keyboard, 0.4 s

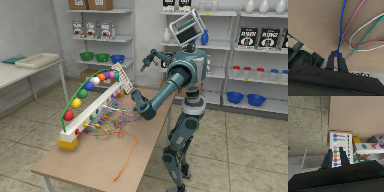R -27 687 1874, -56 82 -4, 7 0 -100, 22. L 31 840 1388, 45 82 35, -62 0 78, 11. Base. Camera 890, 0 46 89, 100 1 0

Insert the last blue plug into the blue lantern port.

L> a60 r42 s31 q26 x11
